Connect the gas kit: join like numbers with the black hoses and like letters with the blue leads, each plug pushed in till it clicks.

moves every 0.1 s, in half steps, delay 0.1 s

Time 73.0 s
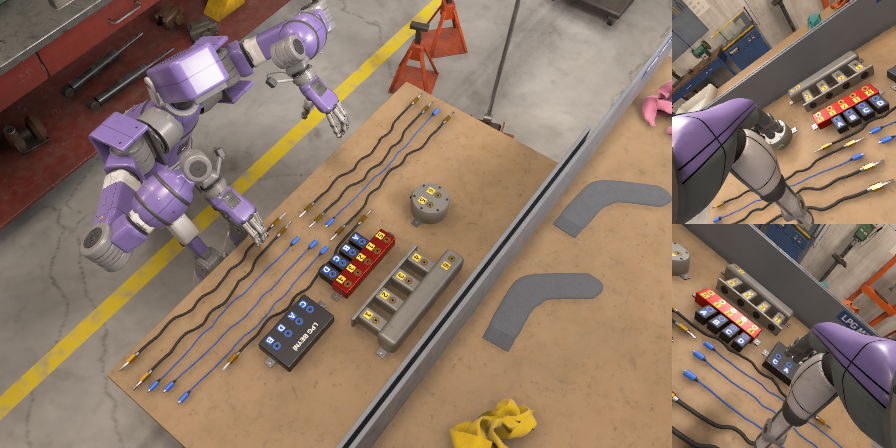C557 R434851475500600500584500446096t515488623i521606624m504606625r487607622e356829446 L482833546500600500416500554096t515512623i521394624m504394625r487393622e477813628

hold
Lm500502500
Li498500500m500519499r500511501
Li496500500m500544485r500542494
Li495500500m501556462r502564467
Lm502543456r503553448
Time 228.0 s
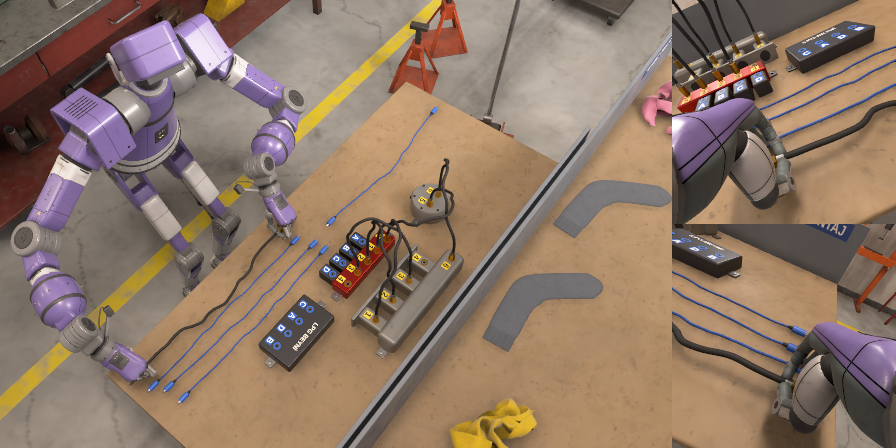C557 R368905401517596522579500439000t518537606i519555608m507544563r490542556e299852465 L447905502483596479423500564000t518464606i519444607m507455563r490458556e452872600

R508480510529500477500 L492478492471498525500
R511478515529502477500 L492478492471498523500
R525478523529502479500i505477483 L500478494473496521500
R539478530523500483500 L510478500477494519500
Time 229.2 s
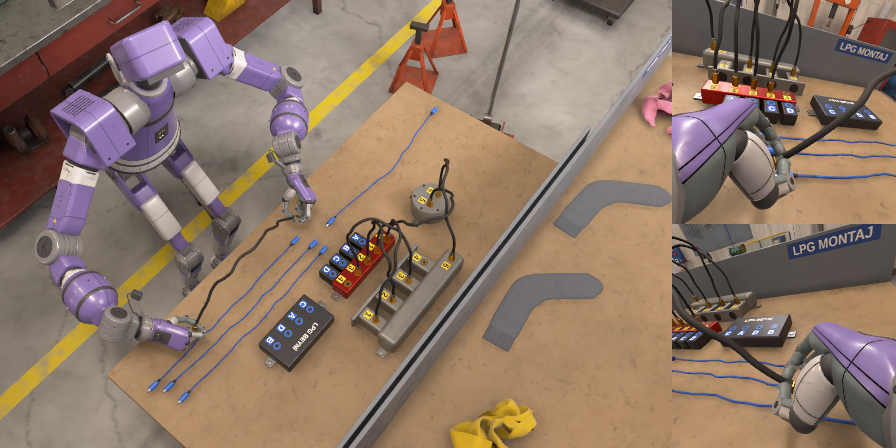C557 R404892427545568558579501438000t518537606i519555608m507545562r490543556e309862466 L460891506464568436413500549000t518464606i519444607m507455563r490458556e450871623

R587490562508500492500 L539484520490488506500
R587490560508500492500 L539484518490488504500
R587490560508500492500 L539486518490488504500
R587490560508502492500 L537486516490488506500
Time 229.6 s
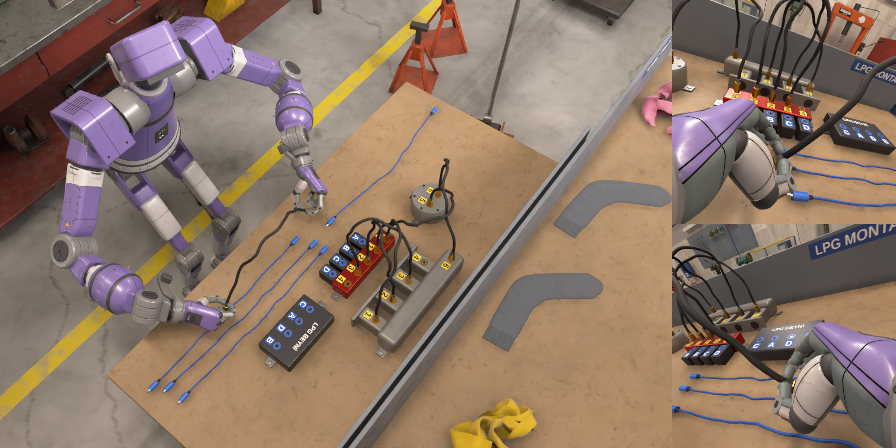C557 R423890441549561562579500438000t518537605i519555608m507545562r490543556e317868467 L469888510467561428409500541000t518464606i519444607m507455563r490458556e449869628

R589490562510502492500 L537484516488486505500
R587490560508500492500 L537484516490488504500
R589490562508500492500e560514509 L537486516490488504500
R587492562508500492500e562512513 L535486516490488504500
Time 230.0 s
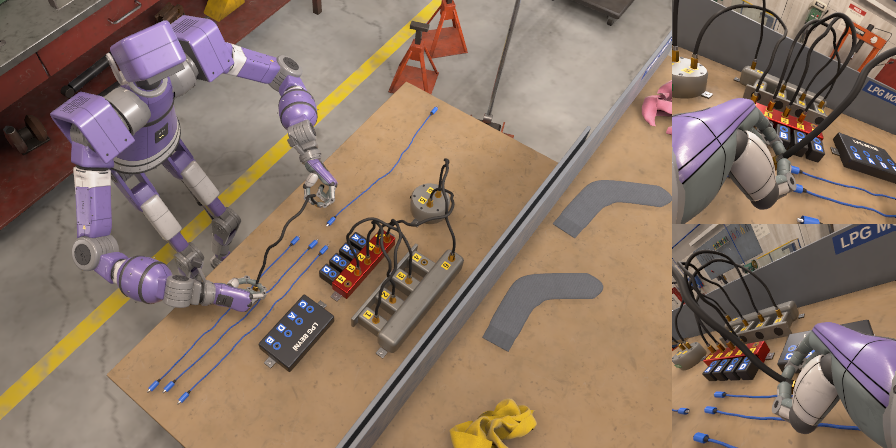C557 R442887454552554566579500438000t518537605i519555608m507545562r490543556e329873469 L477884513472554421406500533000t518464606i519444607m507455563r490458556e448869631

R587492562508502492500e567516519 L535486516488488503500
R587492562508502494500 L535486516488488501500
R587492560508500494500 L535486516490488502500
R586492558508500492500 L533484515490488502500
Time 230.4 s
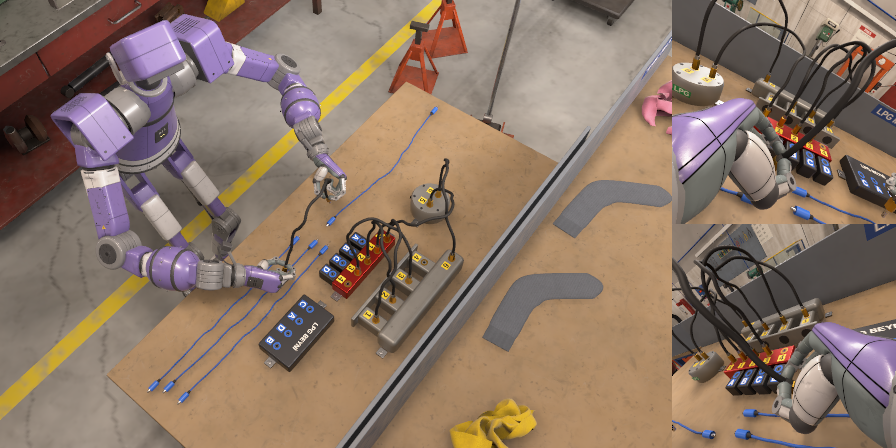C557 R461885468555547569578500438000t518537606i519555607m507545562r490543556e344876473 L485881516479546414403500524000t518464606i519444607m507455563r490458556e447869633

R576494553508502492500 L531486513490488502500
R566494547506502494500 L526488511492490502500e498502504
R547496532504502496500 L518492507494494502500
R529498519 L512494505496496500500
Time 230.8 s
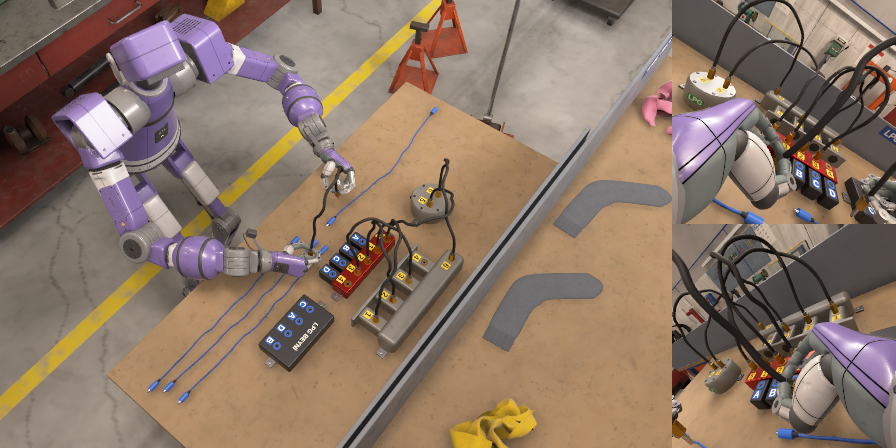C557 R477884479557540572578500438000t518537606i519555607m507545562r490543556e358877479 L492878519485540410401500517000t518464606i519444607m507455563r490458556e445870634

R514498509 L506496502
hold
hold
hold
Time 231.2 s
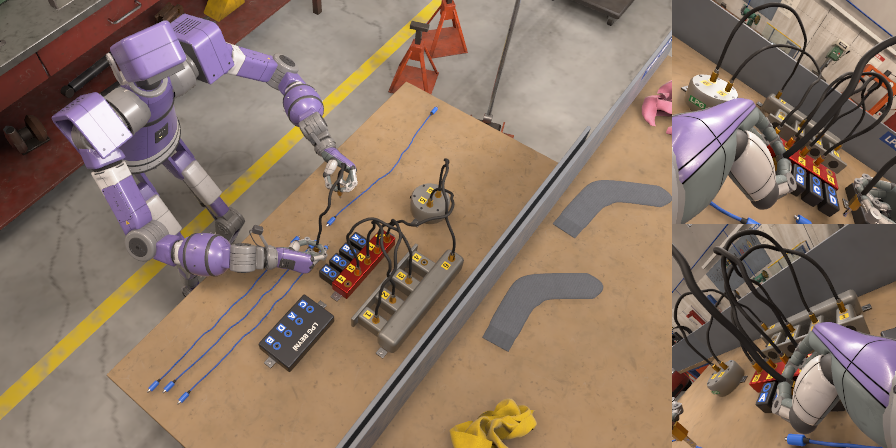C557 R480883481558539572578500437000t518537606i519555607m507545562r490543556e362877481 L493877519486539409401501515000t518464606i519444607m507455563r490458556e445870635

R500500500
B503500500
B513501500
B529502499
B543503498
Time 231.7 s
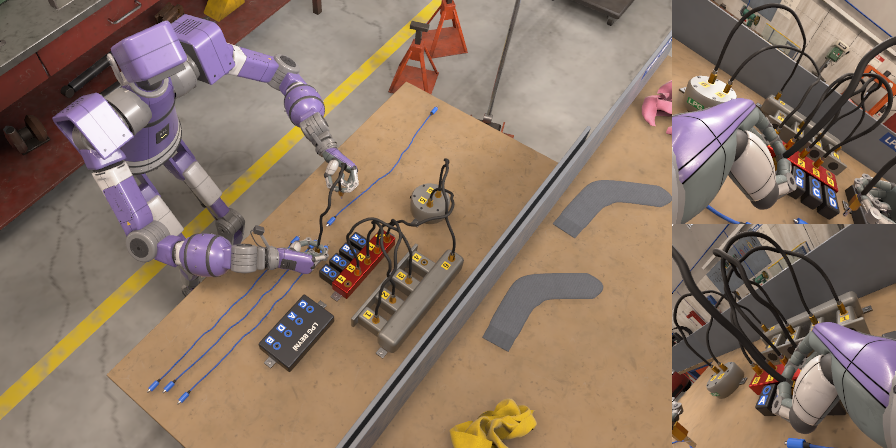C557 R482883479558539571578500437000t518537606i519555607m507545562r490543556e363877480 L495876518486539409401501515000t518464606i519444607m507455563r490458556e447870633

B551503498
B550503498
B540503499
L494496504500500500500 B527502499
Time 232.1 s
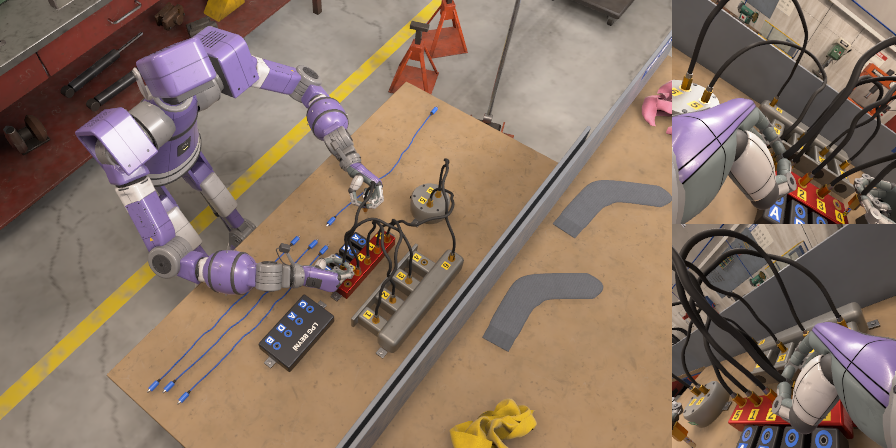C557 R500884466558539571577501437000t518537606i519555607m507545562r490543556e379877468 L513878504485539409401500516000t518464606i519444607m507455563r490458556e463870622

hold
hold
hold
hold
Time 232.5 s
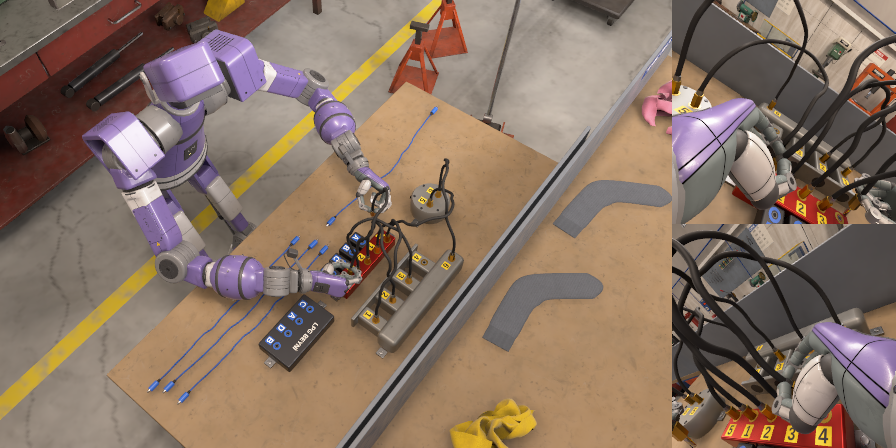C557 R503883463558539571577500437000t518537606i519555607m507545562r490543556e385877464 L516877502485539409401500516000t518464606i519444607m507455563r490458556e470870617

hold
hold
hold
hold
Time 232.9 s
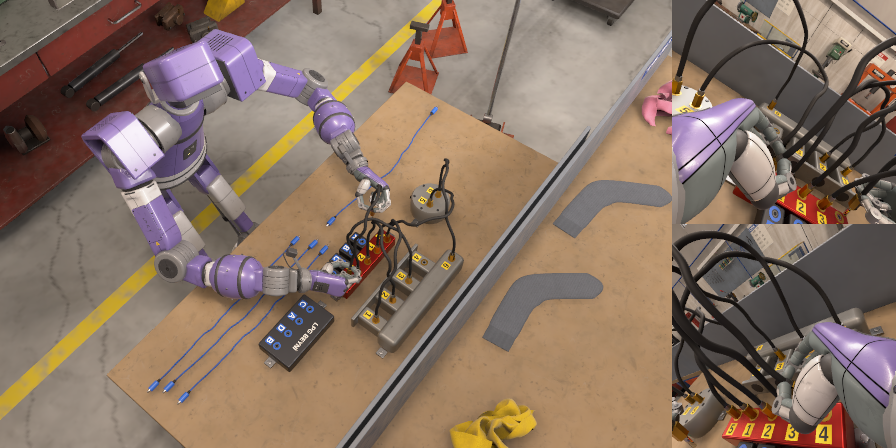C557 R503883463558539571577500437000t518537606i519555607m507545562r490543556e384877464 L516877502485539409401500516000t518464606i519444607m507455563r490458556e469870618

hold
hold
hold
R502508500
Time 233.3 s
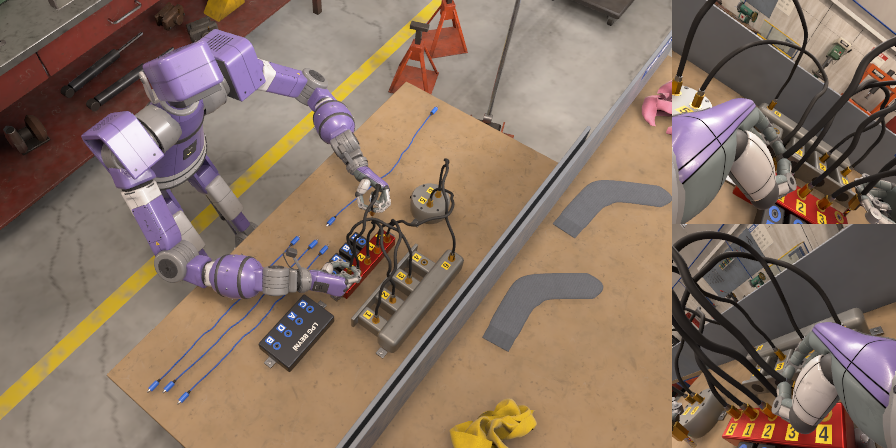C557 R503883463558539571577500436000t518537606i519555607m507545562r490543556e384877464 L516877502485539409401500516000t518464606i519444607m507455563r490458556e469870618

R504516500
R502518500
R500514500
R500510500
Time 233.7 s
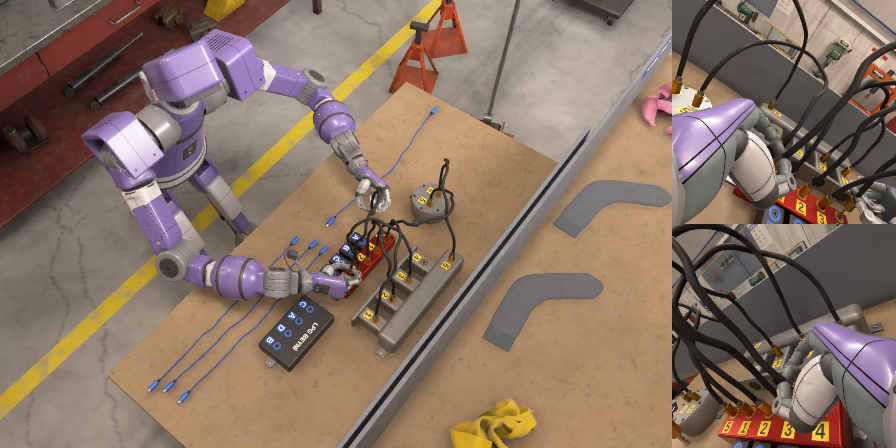C557 R503886463558539571577500437000t518537606i519555607m507545562r490543556e385878465 L516877502485539409401500516000t518464606i519444607m507455563r490458556e469870618

R500508500
hold
R500502500
hold
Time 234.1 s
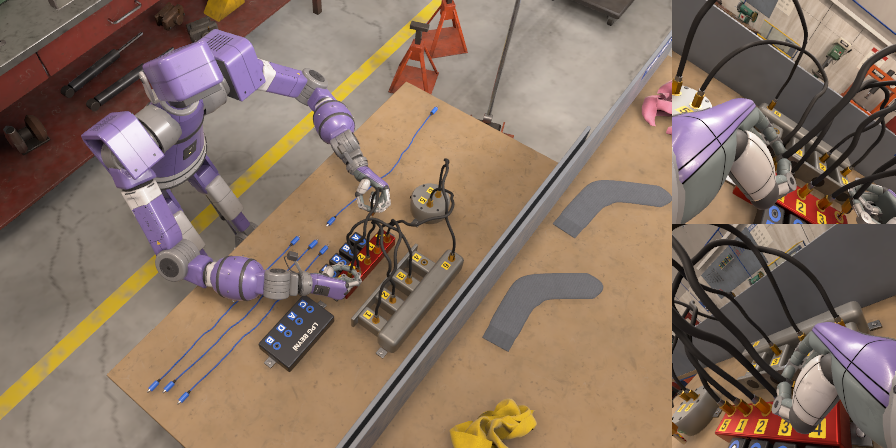C557 R503888463558539571577500437000t518537606i519555607m507545562r490543556e385878466 L516877502485539409401500516000t518464606i519444607m507455563r490458556e469870618

hold
R494500494
R491500488
R487500483
R487502485
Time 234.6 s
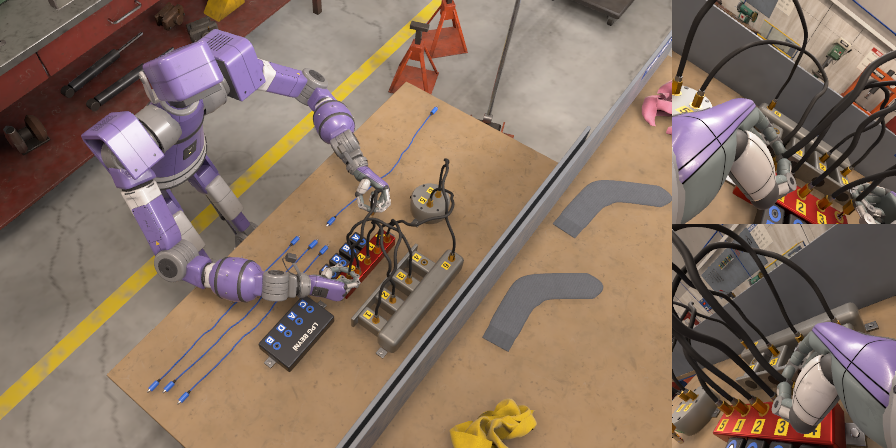C557 R502888462558539571577500437000t518537606i519555607m507545562r490543556e384878465 L516877502485539409401500516000t518464606i519444607m507455563r490458556e469870618

R492506492
R498512498
R500514500 L500498502500502500500
R500518500 L500498502502504500500
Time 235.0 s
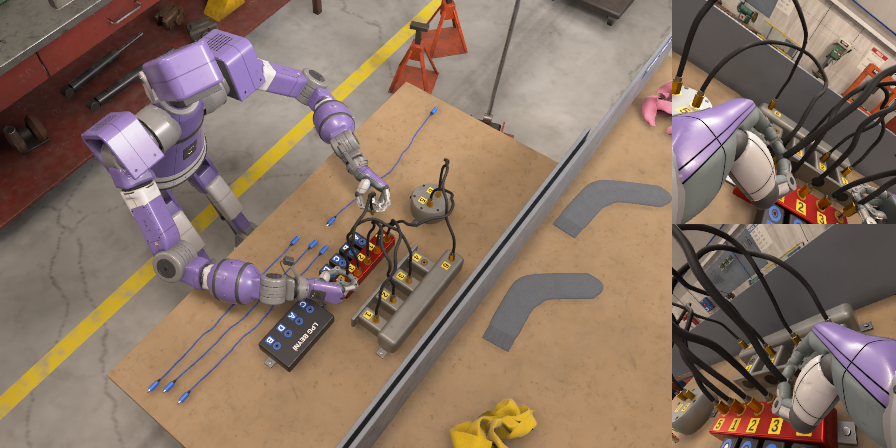C557 R501889460559539571577500437000t518537606i519555607m507545562r490543556e383878465 L516877502485539409401500516000t518464606i519444607m507455563r490458556e469870618

R500526500 L506496500502508500500
R498534500 L516494499500514500500
R498532500 L532492491498518500500
R496538502 L549492488498520502500
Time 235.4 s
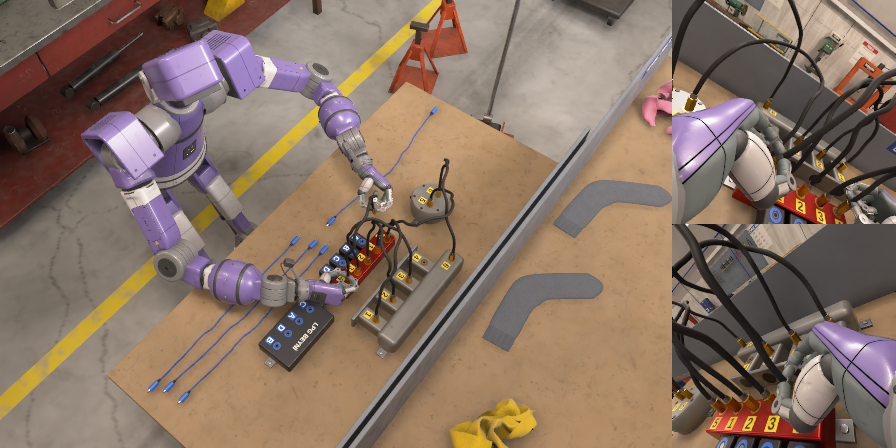C557 R501891460559538571577499436000t518537605i519555607m507545562r490543556e383879466 L518876502478539411403500524000t518464606i519444607m507455563r490458556e473865619

R496544502 L557496480496516502500t501485491i503515491r500499500
R496548502 L561500477498508502500t502482489i504517489
R496538500 L557502470498506502500e518504451
R494534500 L558502460t502483490i503516490e507534432
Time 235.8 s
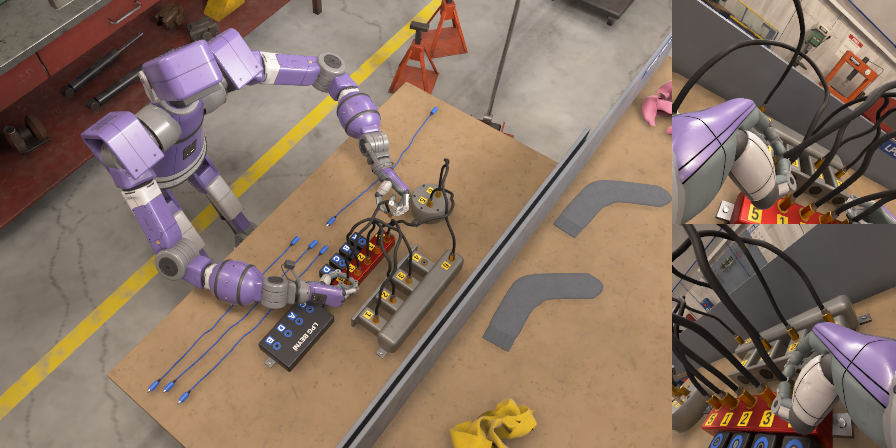C557 R501894461559538571577499436000t519537605i519555606m507545562r490543556e384879467 L529875498469537413406500533000t518464606i519445607m507455563r490457556e484851614

R496532500 L562510447498502500500t501485491i503514492e506538414
R496520498 L561512435498496500500t502482489i504517490e510522406
R496506498 L553514428500492500500t502479487i504519487
R498504498 L547514422502486498500t503477484i505521485
